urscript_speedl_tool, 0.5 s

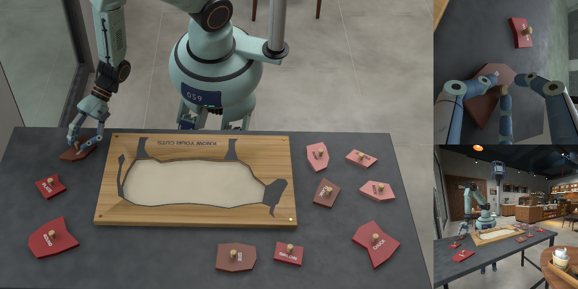R -420 1168 1071, -45 61 -65, -88 -41 24, 29, tips 0 -23 147, 20 12 147, -19 11 147. Base. Camera 1194, 0 74 67, 100 0 0

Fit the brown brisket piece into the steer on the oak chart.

speedl(in_tool([-0.001, -0.001, 0.001, 0.00, 0.00, 0.00]), a=5)
rq_move(216)
set_thumb([0.000, 0.010, 0.000])
set_index([-0.010, -0.005, -0.001])
set_middle([0.011, -0.006, 0.000])
set_base([0.000, 0.000, 0.000])
